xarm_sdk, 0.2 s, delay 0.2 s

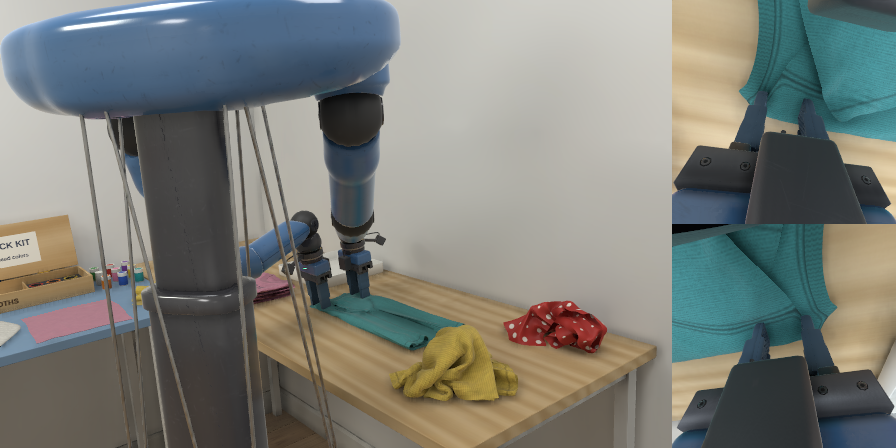R 656 -33 818, 7 -5 -100, 59 81 0, 38. L 557 50 819, 11 -8 -99, -59 -81 0, 38. Base. Camera -965 -529 1368, 93 32 -20, 31 -95 -7
right.set_servo_cartesian([656.1, -32.6, 817.5, 179.9, 5.0, 143.7])
right.set_gripper_position(347)
left.set_servo_cartesian([556.7, 50.1, 818.6, -179.9, -8.0, -36.1])
left.set_gripper_position(341)
base.move(0.0, 0.0, 0.0)

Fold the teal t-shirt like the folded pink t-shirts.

right.set_servo_cartesian([653.1, -37.1, 814.1, 179.9, 4.9, 143.7])
right.set_gripper_position(194)
left.set_servo_cartesian([554.2, 46.0, 815.0, -179.9, -8.0, -36.1])
left.set_gripper_position(163)
base.move(0.0, 0.1, 0.0)
